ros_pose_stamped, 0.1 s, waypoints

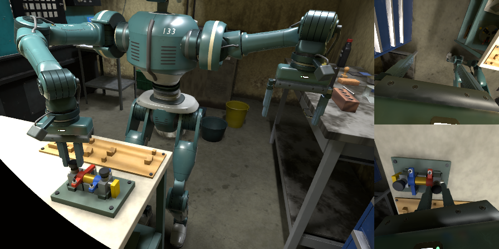R 539 -48 101, 0 0 -100, 30 -95 0, 23. L 356 468 252, 0 0 -100, 0 -100 0, 110. Base. Camera 936 335 488, -86 -19 -47, -26 96 7
right_pose: {position: {x: 0.5386, y: -0.0477, z: 0.1011}, orientation: {x: -0.988, y: -0.152, z: 0.000, w: 0.000}}
right_gripper: {position: 0.0235}
left_pose: {position: {x: 0.3564, y: 0.4680, z: 0.2517}, orientation: {x: -1.000, y: 0.000, z: 0.000, w: 0.000}}
left_gripper: {position: 0.1100}
base: {forward: 0.0000, left: 0.0000, turn_left: 0.000}

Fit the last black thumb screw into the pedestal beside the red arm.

right_pose: {position: {x: 0.5387, y: -0.0480, z: 0.1002}, orientation: {x: -1.000, y: 0.000, z: 0.002, w: 0.001}}
right_gripper: {position: 0.0135}
left_pose: {position: {x: 0.3566, y: 0.4679, z: 0.2516}, orientation: {x: -1.000, y: 0.000, z: 0.000, w: 0.000}}
base: {forward: 0.0001, left: 0.0000, turn_left: 0.000}
